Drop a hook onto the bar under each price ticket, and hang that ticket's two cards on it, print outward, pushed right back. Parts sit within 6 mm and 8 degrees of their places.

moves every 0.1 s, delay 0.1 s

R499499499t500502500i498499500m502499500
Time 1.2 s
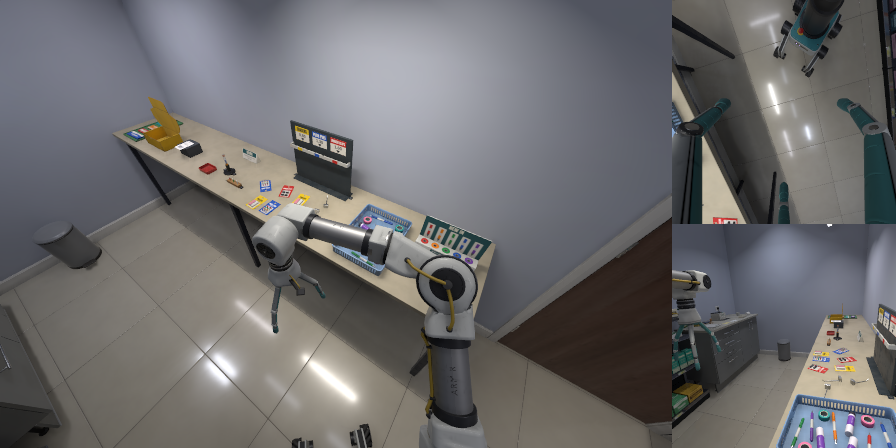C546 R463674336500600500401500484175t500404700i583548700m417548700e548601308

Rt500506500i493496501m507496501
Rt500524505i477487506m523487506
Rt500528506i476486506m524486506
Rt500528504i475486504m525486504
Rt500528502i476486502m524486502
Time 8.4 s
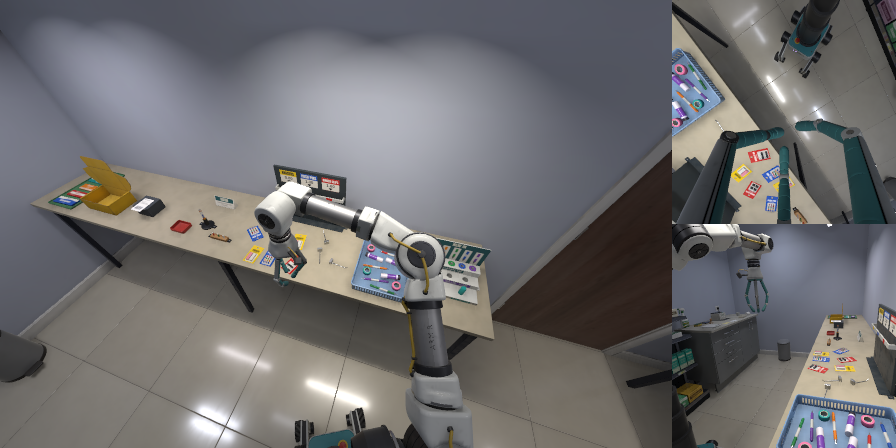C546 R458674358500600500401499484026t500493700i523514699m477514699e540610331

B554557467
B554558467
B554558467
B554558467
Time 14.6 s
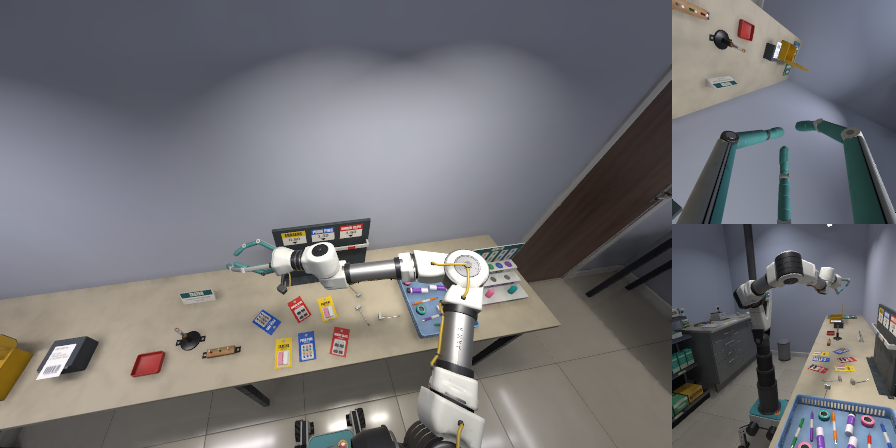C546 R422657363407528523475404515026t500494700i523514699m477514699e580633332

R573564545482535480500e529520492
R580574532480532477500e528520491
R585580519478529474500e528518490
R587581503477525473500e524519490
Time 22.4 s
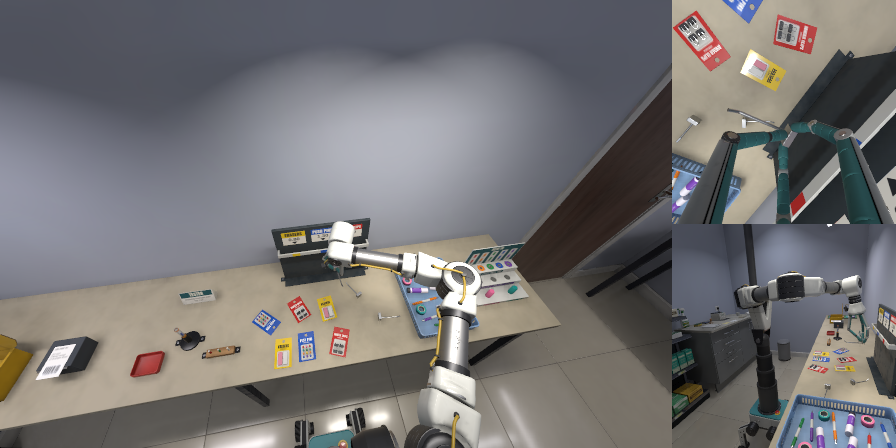C546 R496719397495598520474480594013t500499697i517509701m483509701e578647336

R466460538501507500500
R475476533501505500500
R484488527
R492496517501502500500
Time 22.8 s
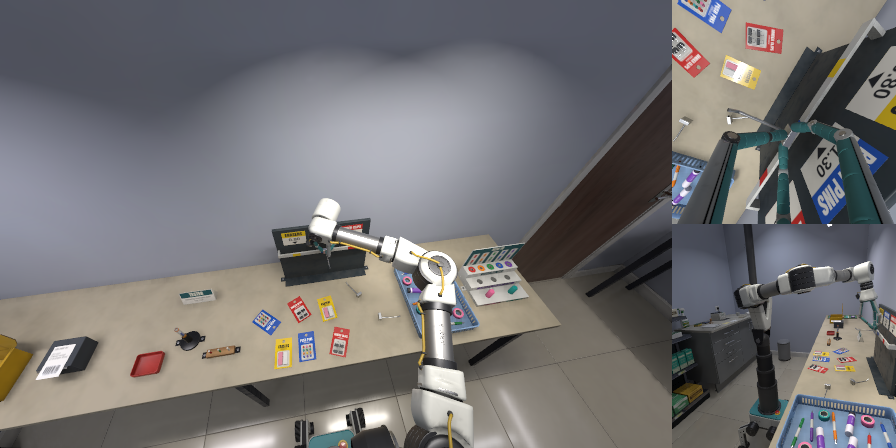C546 R485705410497598520483479596013t500499697i517509701m483509701e559641340

R496499509
hold
hold
hold
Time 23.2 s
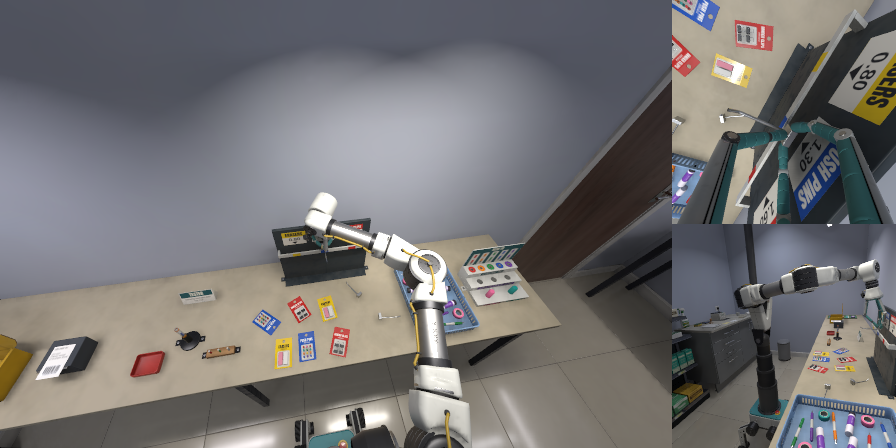C546 R484705414497598521484479596013t500499697i517509701m483509701e557642340

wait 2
R499500498
R499502497501500500500
R499504496
R499505496
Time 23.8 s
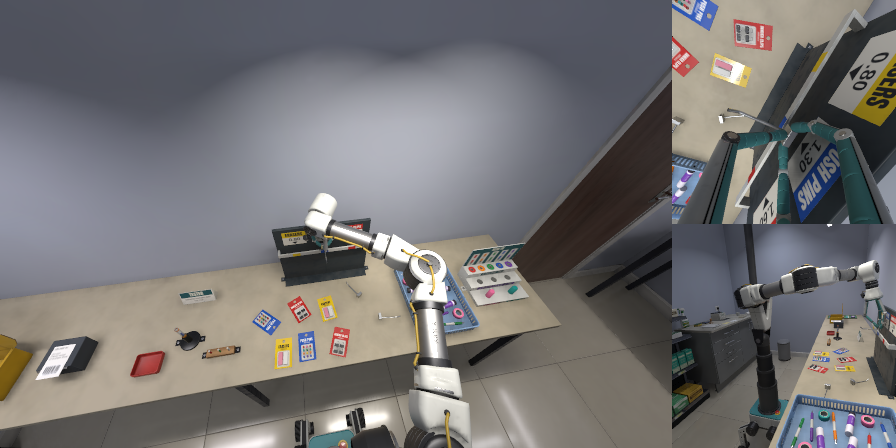C546 R484706414497598522484478596013t500499697i517509701m483509701e558642340

R499506497
R499506498
R499506498e501502500
R499506498e501502500
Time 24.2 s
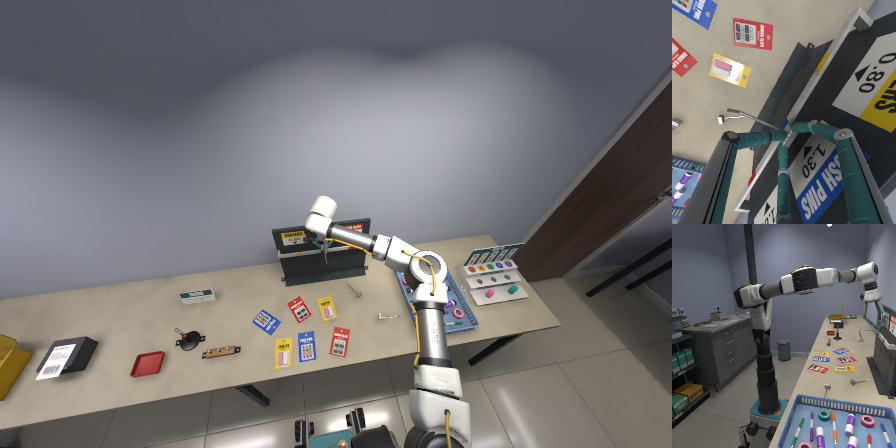C546 R484708414497598522484478596013t500499697i517509701m483509701e558643340

R499505498e500500500
R499505499e499504501
R499505499e499504501
hold
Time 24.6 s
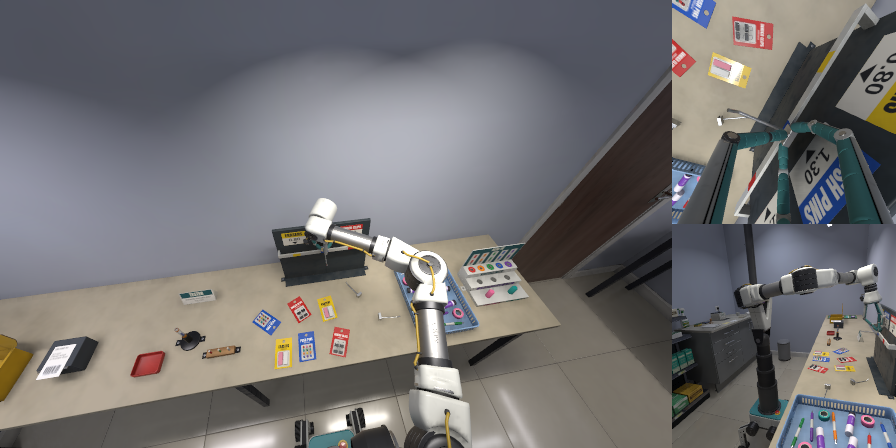C546 R484710414497598522484478596013t500499697i517508701m483508701e558644340

hold
hold
Rt500491503i507504500m493504500
Rt500484506i510506500m490506500
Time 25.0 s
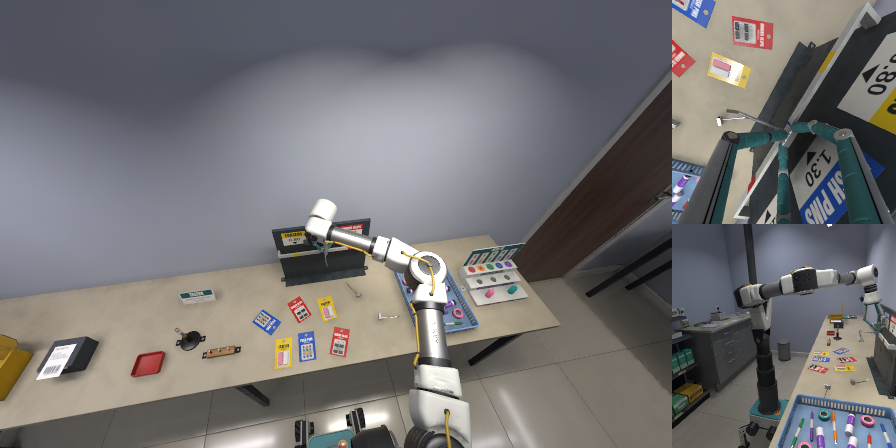C546 R484711414497598522484478596015t500498697i518509700m482509700e558644341

Rt500481506
Rt500496501i510506500m493504500
Rt500507498i502502500m501500500
Rt500510497i497499499m503499499
